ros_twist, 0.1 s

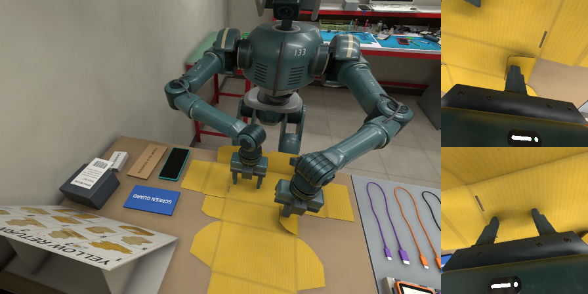R 481 -41 15, 1 0 -100, -3 100 0, 70. L 576 90 42, 0 -11 -99, -1 99 -11, 0. Base. Camera 901 -9 606, -68 -20 -71, -26 97 -2

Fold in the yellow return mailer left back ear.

right_twist: {linear: {x: 0.000, y: 0.000, z: 0.000}, angular: {x: 0.00, y: 0.00, z: 0.00}}
right_gripper: {position: 0.070}
left_twist: {linear: {x: -0.003, y: -0.024, z: -0.061}, angular: {x: 0.00, y: 0.00, z: 0.00}}
left_gripper: {position: 0.000}
cmd_vel: {linear: {x: 0.000, y: 0.000}, angular: {z: 0.00}}
